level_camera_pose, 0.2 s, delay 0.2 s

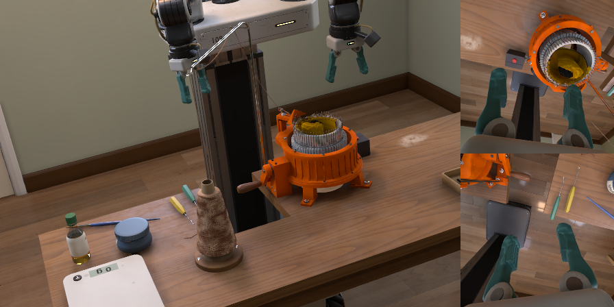R -151 567 1448, 11 99 -8, -66 1 -75, 48. L 199 569 1463, 0 100 0, -94 0 -35, 72. Camera 835, -6 45 89, 99 12 0
R462642612511599492434501425048 L550642616500600500406500465072

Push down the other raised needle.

R465655609518598490459498409048
